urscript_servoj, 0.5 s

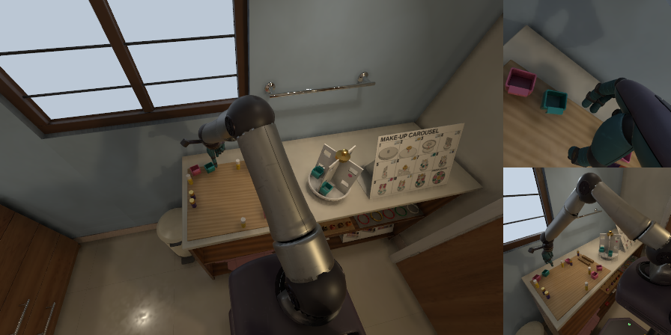R joints -15 57 7 75 -36 29 47, 655 182 118, -20 -5 -98, 98 -4 -20, 59, tips 15 10 125, 24 84 126, 6 84 125, -10 40 66, -21 39 60. Torso joints 793. Base. Head -11 52. Camera 17 140 851, 60 -12 -79, -20 -98 0
servoj([-0.2568, 0.9941, 0.1211, 1.3158, -0.6284, 0.4988, 0.8229])
rq_move(99)
set_thumb([0.015, 0.010, 0.125])
set_index([0.024, 0.084, 0.126])
set_middle([0.006, 0.084, 0.125])
set_ring([-0.010, 0.040, 0.066])
set_little([-0.021, 0.039, 0.060])
set_torso([0.793])
set_base([0.000, 0.000, 0.0000])
set_head([-0.1989, 0.9076])

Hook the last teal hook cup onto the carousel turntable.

servoj([-0.1568, 1.1031, 0.2397, 1.3053, -0.7570, 0.1397, 0.5208])
rq_move(98)
set_base([0.000, 0.000, -0.0002])
set_head([-0.1960, 0.9082])
